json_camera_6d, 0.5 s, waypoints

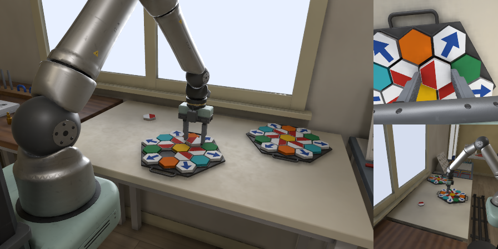R 28 48 951, -3 92 39, 93 17 -32, 53. Base. Camera 1295, 3 -92 -39
{"arm": {"position": [0.028, 0.048, 0.951], "rotation": [0.363, -0.353, 0.863, 0.931, 0.170, -0.322], "gripper": 0.053}, "base": [0.000, 0.000, 0.000]}

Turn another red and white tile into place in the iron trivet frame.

{"arm": {"position": [0.027, 0.056, 0.954], "rotation": [0.362, -0.354, 0.862, 0.931, 0.170, -0.322], "gripper": 0.068}, "base": [0.000, 0.000, 0.000]}
